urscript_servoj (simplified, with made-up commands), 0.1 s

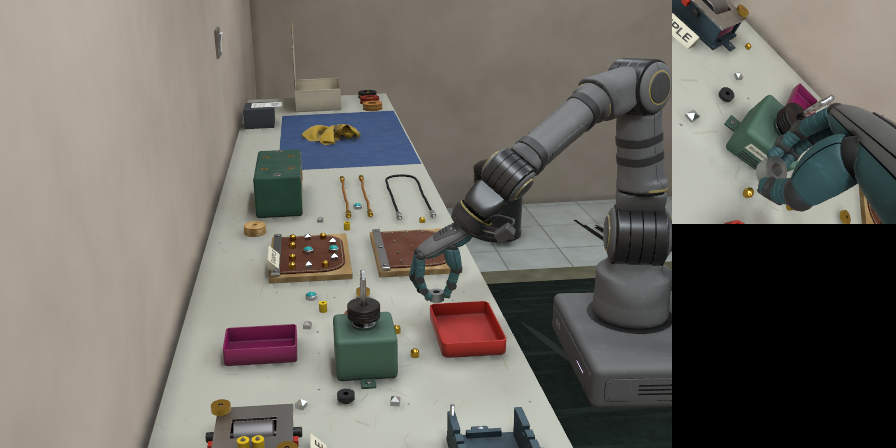R joints -80 -6 -45 118 -40 42 62, 432 174 142, 0 0 -100, 100 -6 0, 16, tips 13 23 104, 20 51 105, 6 52 106. Torso joints 457. Base. Camera 544 1305 691, 3 -93 -35, -100 -2 -4
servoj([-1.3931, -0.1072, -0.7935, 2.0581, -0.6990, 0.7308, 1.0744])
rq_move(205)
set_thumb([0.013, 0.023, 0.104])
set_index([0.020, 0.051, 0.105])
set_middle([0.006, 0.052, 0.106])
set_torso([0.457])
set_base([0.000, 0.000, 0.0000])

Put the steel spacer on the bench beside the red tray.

servoj([-1.3612, -0.0450, -0.7508, 2.2219, -0.8209, 0.5720, 1.2864])
rq_move(251)
set_thumb([0.014, 0.039, 0.100])
set_index([0.019, 0.044, 0.103])
set_middle([0.005, 0.043, 0.102])
